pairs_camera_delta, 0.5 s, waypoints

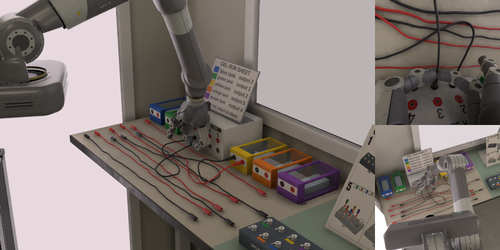R 19 67 1967, -4 82 57, -62 -47 63, 0, tips 0 -14 158, 30 95 177, 0 8 160, -30 95 177. Base. Camera 1590, -1 -93 -36

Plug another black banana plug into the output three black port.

position x=+7 y=-5 z=+3 rotation rx=+0.4 ry=+0.2 rz=-0.8 thumb thumb_x=+0 thumb_y=+7 thumb_z=-5 index index_x=+0 index_y=+0 index_z=+0 middle middle_x=+0 middle_y=-11 middle_z=-7 ring ring_x=+0 ring_y=+0 ring_z=+0 | base forward=+0 left=+0 turn_left=+0.0
